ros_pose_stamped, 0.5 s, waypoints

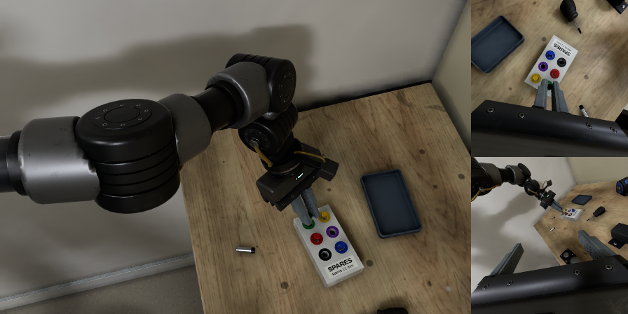R 493 -130 218, 28 91 -30, 85 -38 -35, 110. L 670 217 71, 23 -41 -88, -87 -50 0, 10. Camera 536 -90 855, 4 50 -87, 97 -21 -8
right_pose: {position: {x: 0.4925, y: -0.1298, z: 0.2181}, orientation: {x: -0.728, y: -0.346, z: -0.402, w: 0.435}}
right_gripper: {position: 0.1100}
left_pose: {position: {x: 0.6699, y: 0.2168, z: 0.0706}, orientation: {x: 0.840, y: -0.486, z: 0.209, w: 0.122}}
left_gripper: {position: 0.0098}

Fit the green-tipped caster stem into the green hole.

right_pose: {position: {x: 0.4924, y: -0.1298, z: 0.2181}, orientation: {x: -0.728, y: -0.346, z: -0.402, w: 0.435}}
left_pose: {position: {x: 0.6697, y: 0.2157, z: 0.0603}, orientation: {x: 0.839, y: -0.487, z: 0.209, w: 0.122}}
left_gripper: {position: 0.0000}
